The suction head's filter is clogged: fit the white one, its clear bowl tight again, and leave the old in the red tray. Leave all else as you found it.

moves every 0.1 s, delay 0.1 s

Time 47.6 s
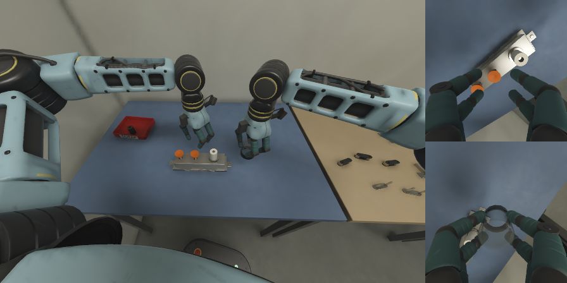C550 R525591321501600499538499408027t519479630i519522630m481521630r481480630e587537278 L482592333501600500573499432040t519528631i519472631m481472631r481528631e409533307

R438501514i504464479m504464480r504535481 L424492520
R451508511i504464479m504464480r504535481e452504511 L426492519
R468518507i504464480m504465480r504535481 L429493518
R483528503t498524490i504464480m504465480r504535481 L439494515
R493534501i504464480m504465480r504535481 L453495512
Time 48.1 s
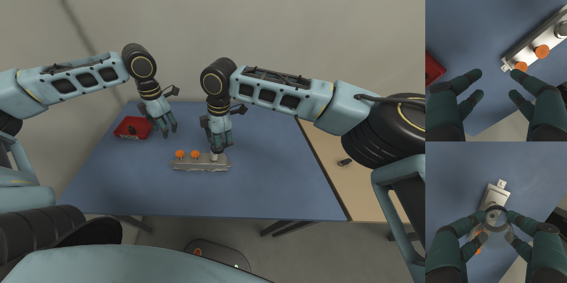C550 R501593327501600499538499408026t519479630i519521630m481521630r481480630e565539285 L452589341502600500573498432040t519528631i519472631m481472631r481528631e392540294

R499533500i504464480m504465481r504535481 L470496508
R501530499i504464480m504465481r504535481 L485498504
R501522499i504464480m504465480r504535481 L494499501
Rt499519493i504471486m505472486r505528487
Rt499517494i505474488m505475488r505525489
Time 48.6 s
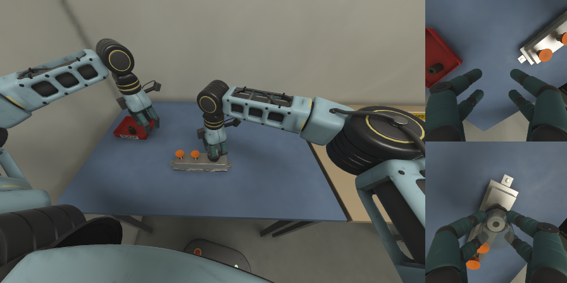C550 R499607328500600500538499408026t519479630i519521630m481521630r481480630e563546287 L439588345501600500573499432040t519528631i519472631m481472631r481528631e387543289

R500501498i505474488m505475489r505525489
Ri505474488m505474489r505525489
Ri505473488m505474489r505525489
Ri505473488m505474489r505525489
Ri505473488m505474488r505525489
R502499498i505473488m505474488r505525489
Ri505473488m505474489r505525489 L502498498
Ri505473488m505474489r505525489
